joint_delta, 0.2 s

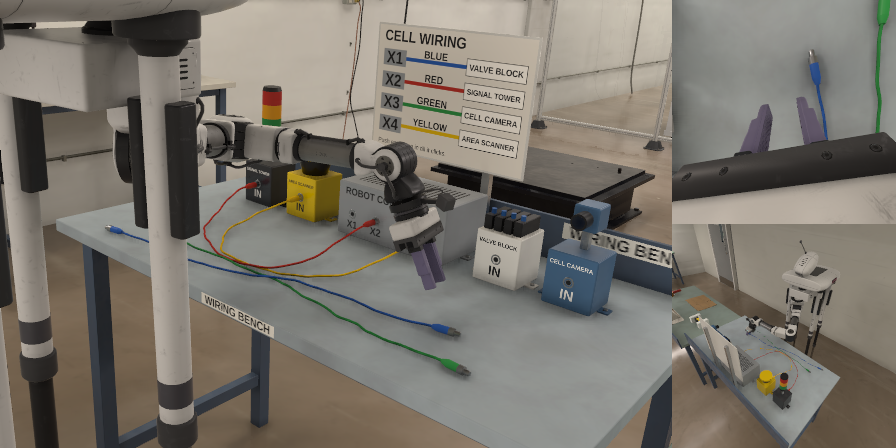R joints -28 81 92 119 -80 -67 -3, 602 -320 71, 1 -44 -90, -100 -3 0, 32. Torso joints 688. Base. Camera -516 -810 584, 80 50 -33, 55 -84 5

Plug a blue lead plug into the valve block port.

R499499500498499501503500 B469473500
